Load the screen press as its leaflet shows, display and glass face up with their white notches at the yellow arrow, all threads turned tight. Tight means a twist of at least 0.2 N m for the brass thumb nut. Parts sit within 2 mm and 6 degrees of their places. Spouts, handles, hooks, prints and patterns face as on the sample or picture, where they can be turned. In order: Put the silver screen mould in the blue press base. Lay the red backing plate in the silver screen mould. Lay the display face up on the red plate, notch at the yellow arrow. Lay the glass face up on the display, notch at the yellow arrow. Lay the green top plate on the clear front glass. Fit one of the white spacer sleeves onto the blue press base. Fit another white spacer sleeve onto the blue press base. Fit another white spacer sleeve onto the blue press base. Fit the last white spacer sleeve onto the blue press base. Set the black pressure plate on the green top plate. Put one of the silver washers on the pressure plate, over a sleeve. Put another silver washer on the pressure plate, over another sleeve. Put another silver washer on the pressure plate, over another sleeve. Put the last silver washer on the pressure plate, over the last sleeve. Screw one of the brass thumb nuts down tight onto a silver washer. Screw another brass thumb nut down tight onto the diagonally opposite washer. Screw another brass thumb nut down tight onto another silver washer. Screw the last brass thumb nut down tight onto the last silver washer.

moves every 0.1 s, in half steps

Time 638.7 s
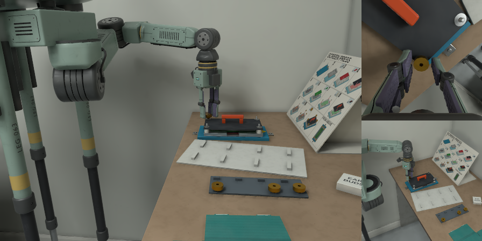C516 R522570494500600500421500439032e438501527

R500500500500434500500
R500500500500462500500
hold
hold
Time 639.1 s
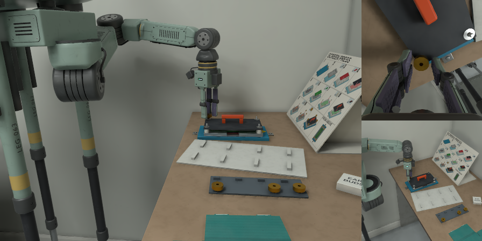C516 R522570494500600500437500422032e438498526

hold
R502500499500502500486
R500500500500506500500
R500500500500526500500
R500500500500550500500
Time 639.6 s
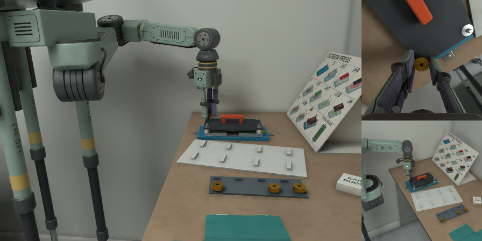C516 R522570494500600500431500428024e438499527

R498500501500578500500
R498500501500600500500
R498500501500608500491e503540512
R499500503500610500500
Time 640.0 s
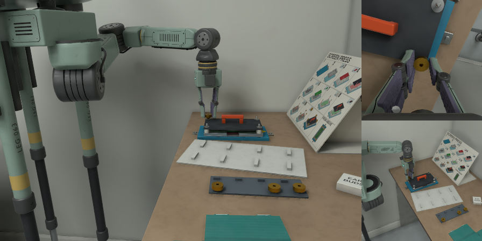C516 R522570494500600500400500499023e438506529

R499500503500610500500
R499500503500608500500
R501500502500612500500
R501500502500612500500
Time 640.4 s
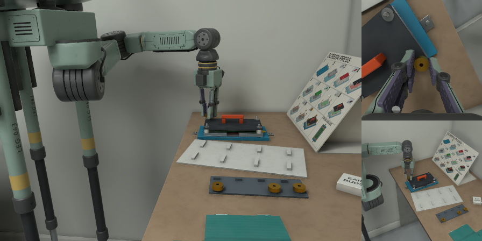C516 R522570495500600500425500566023e439512530

R501500502500608500500
R501500502500608500500
R501500502500612500500
R503500501500612500500e509530503
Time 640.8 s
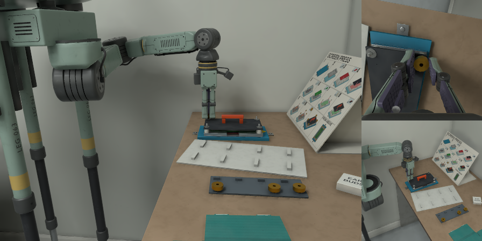C516 R522570495500600500508500600023e440517531

R502500499500610500500
R502500499500610500500
R502500499500612500500
R502500499500610500500e500498500
